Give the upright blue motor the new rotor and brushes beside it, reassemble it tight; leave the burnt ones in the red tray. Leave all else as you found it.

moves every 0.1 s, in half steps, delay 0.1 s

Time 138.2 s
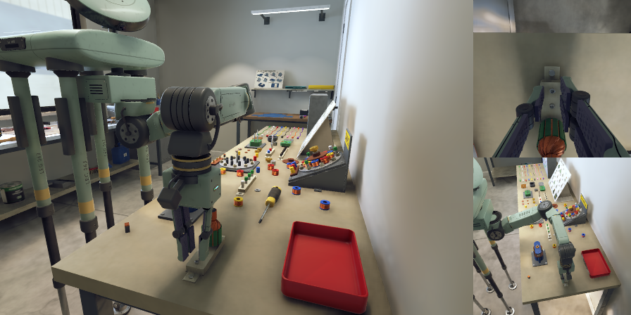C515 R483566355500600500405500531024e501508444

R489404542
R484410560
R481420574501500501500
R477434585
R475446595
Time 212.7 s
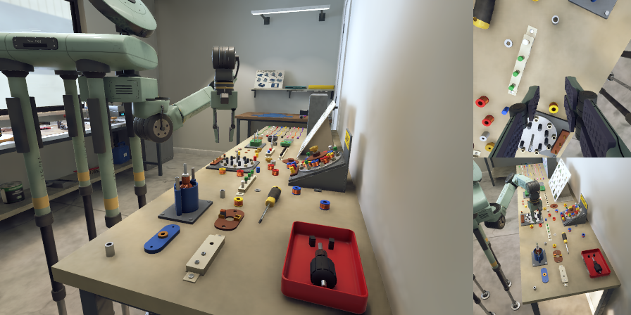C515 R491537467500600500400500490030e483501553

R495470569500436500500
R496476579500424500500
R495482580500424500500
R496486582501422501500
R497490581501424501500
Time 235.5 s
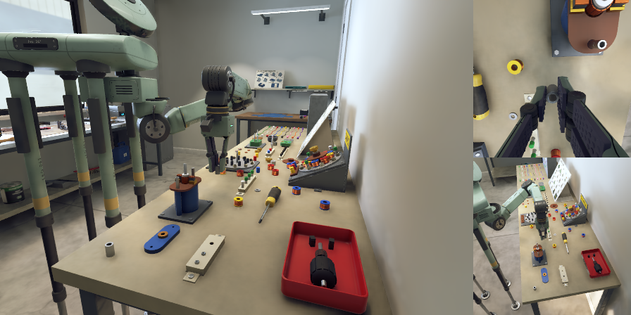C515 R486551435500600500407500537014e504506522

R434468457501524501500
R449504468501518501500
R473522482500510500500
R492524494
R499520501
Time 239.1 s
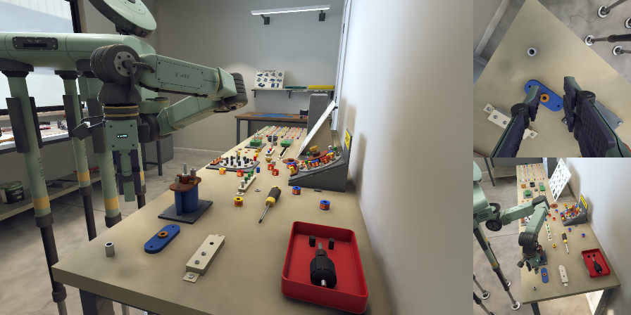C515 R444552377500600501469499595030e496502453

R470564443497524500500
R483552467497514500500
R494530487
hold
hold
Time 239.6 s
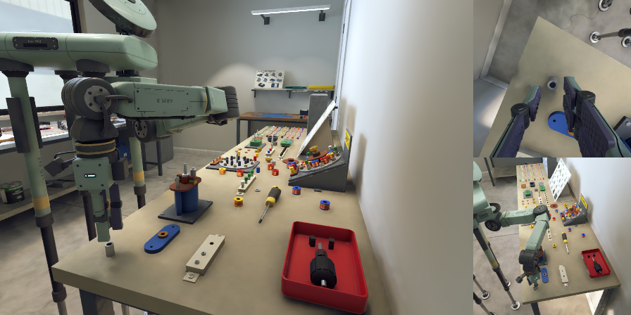C515 R438565366500600501484499599030e491511439

hold
R500516500
R500532500
R500542500
R499540501
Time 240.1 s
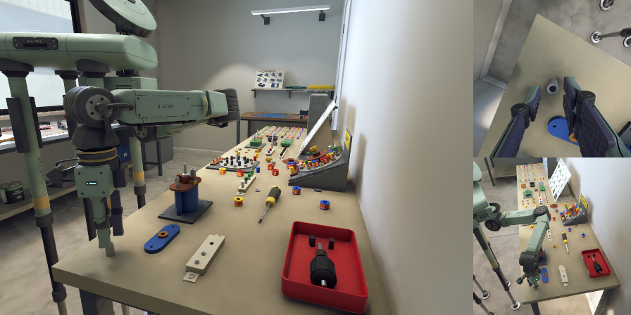C515 R438570366500600500484500599030e491512439

R499528501
R500512500500500500480
hold
hold
hold
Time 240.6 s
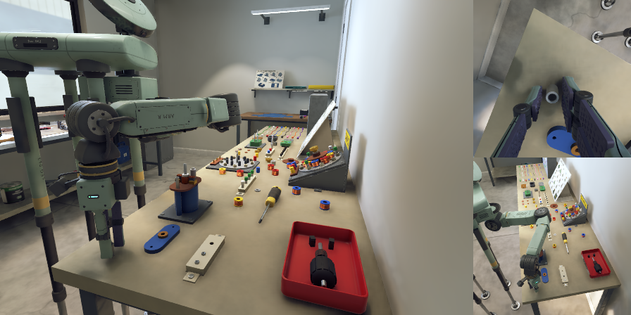C515 R438575366500600500484500599023e492515439

hold
hold
R500498500
R500486500
R501470501
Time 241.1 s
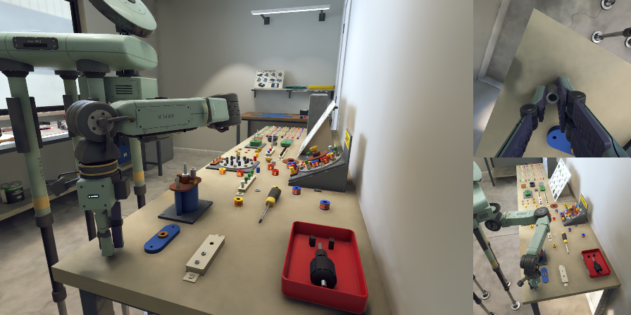C515 R438574366500600500484500599014e492515439

R510452518500494500500
R524436535500486500500
R540426559500478500500
R551424578500472500500
R558428588501466499500
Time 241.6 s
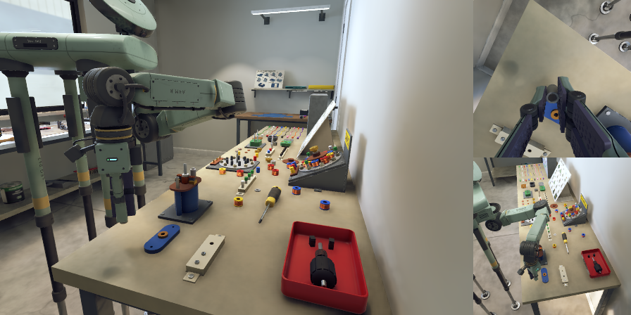C515 R445558376500600499472501596014e495507448

R560432594503464500500
R562440595503464500500
R560452594503466500500e523484603
R549478575503472500500
R534504553503478500500
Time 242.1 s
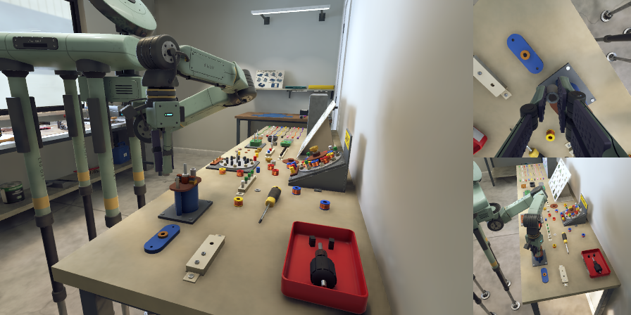C515 R461542401500600499443501582014e504499476

R520518528
R507522507
R500518500500500500500
R499510499
R500506500
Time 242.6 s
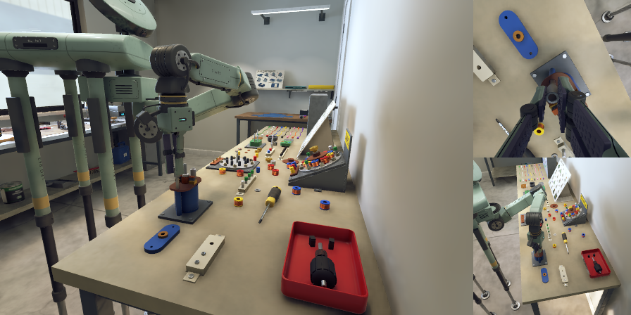C515 R465546406500600500437500578014e506500484

R500506500
hold
R500502500
hold
hold
R500522500
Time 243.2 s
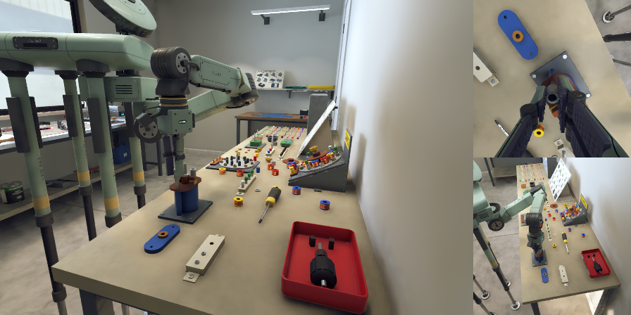C515 R465547406500600500437500578014e506501485

R500542500
R500534500
R500514500500500500516
hold
hold
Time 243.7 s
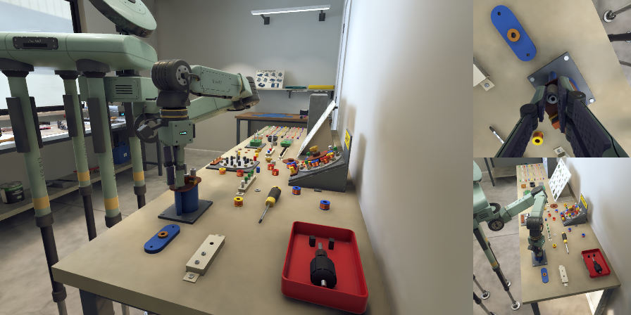C515 R465554406500600500437500578016e507503484

hold
hold
hold
R500496500
R500474500
R500452494500496500526
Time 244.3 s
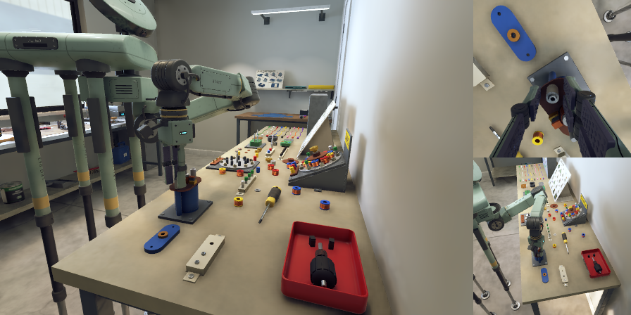C515 R465553406500600500437500578030e507503484

R496448469500480500500
R492462440500462500500e479470447
R489502413500444500500e484504417
R488542400500436500500e485520409
R490580417500446500500e488526427
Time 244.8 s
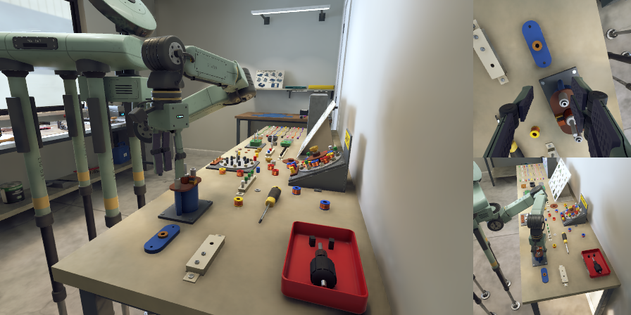C515 R463545394500600500419500558054e503498473

R493602442499462499500
R496588471497480500500
R499566490497492500500
R499536499
R500512500
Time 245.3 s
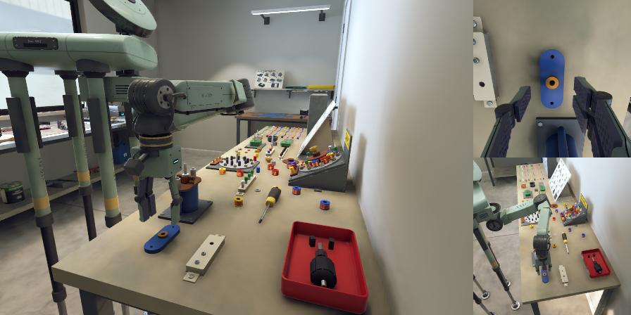C515 R461566380500600501405500531056e502506461

hold
hold
R500516500
R500530500
R500540500
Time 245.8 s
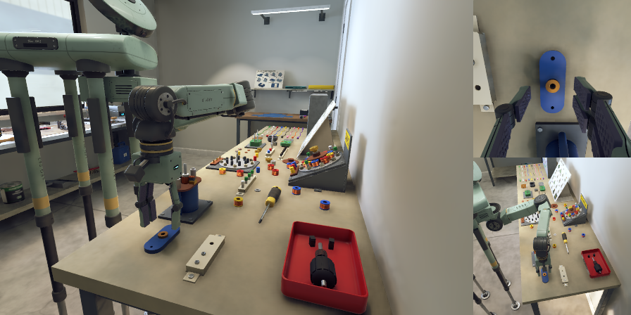C515 R461569380500600500405500531056e502507461

R500536500
R500524500
R500512500500500500478
hold
hold
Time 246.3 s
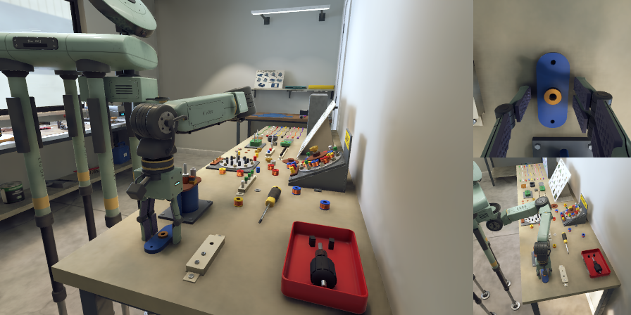C515 R461576380500600500405500531055e503511460

hold
hold
hold
R501498501
R500486500
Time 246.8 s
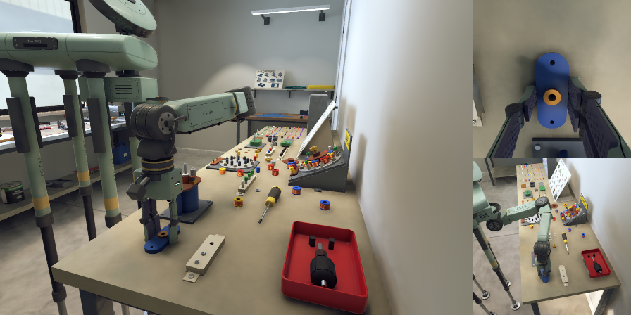C515 R461576380500600500405500531040e503511460

R499470501
R499450501
R501434504
R502408511
R505394523
